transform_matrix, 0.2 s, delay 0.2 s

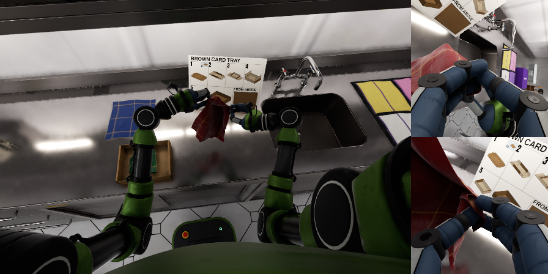R 553 -197 299, 82 41 -41, 51 -84 20, 0, tips 0 -6 146, 12 4 147, -12 3 148. L 555 -83 393, 47 -73 -51, 0 -57 82, 0, tips 0 5 146, 12 0 146, -12 -5 148. Base. Camera 98 -10 928, 48 -7 -88, -15 -99 0
right matrix: 0.262 0.513 0.817 0.553 0.369 -0.836 0.406 -0.197 0.892 0.195 -0.409 0.299; gripper: 0.000; thumb: 0.000 -0.006 0.146; index: 0.012 0.004 0.147; middle: -0.012 0.003 0.148
left matrix: 0.885 -0.001 0.466 0.555 0.382 -0.573 -0.725 -0.083 0.267 0.820 -0.506 0.393; gripper: 0.000; thumb: 0.000 0.005 0.146; index: 0.012 0.000 0.146; middle: -0.012 -0.005 0.148
base: 0.000 0.000 0.000

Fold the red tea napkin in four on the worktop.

right matrix: 0.210 0.507 0.836 0.557 0.639 -0.719 0.275 -0.218 0.740 0.476 -0.475 0.299; thumb: 0.000 0.009 0.139; index: 0.012 -0.007 0.142; middle: -0.012 -0.011 0.141
left matrix: 0.885 -0.001 0.466 0.563 0.382 -0.573 -0.725 -0.060 0.268 0.819 -0.507 0.370; thumb: 0.000 -0.009 0.138; index: 0.012 0.010 0.141; middle: -0.012 0.010 0.141
